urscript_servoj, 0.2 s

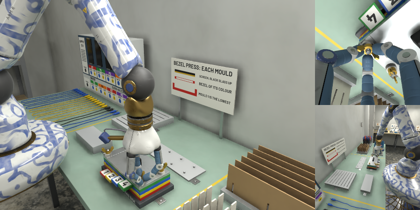R joints 30 31 -18 119 17 32 -82, 342 -279 79, 0 0 -100, 92 38 0, 8, tips 0 -14 145, 15 7 146, -5 3 141. Torso joints 574. Base. Camera 96 -732 473, 51 78 -35, 83 -55 -2
servoj([0.5212, 0.5375, -0.3065, 2.0819, 0.2950, 0.5605, -1.4309])
rq_move(240)
set_thumb([0.000, -0.014, 0.145])
set_index([0.015, 0.007, 0.146])
set_middle([-0.005, 0.003, 0.141])
set_torso([0.574])
set_base([0.000, 0.000, 0.0000])

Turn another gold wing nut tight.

servoj([0.4486, 0.5554, -0.4037, 2.0787, 0.3893, 0.5778, -1.1047])
rq_move(255)
set_thumb([0.000, -0.006, 0.142])
set_index([0.002, 0.001, 0.139])
set_middle([-0.002, 0.001, 0.140])
set_base([0.000, 0.000, -0.0001])
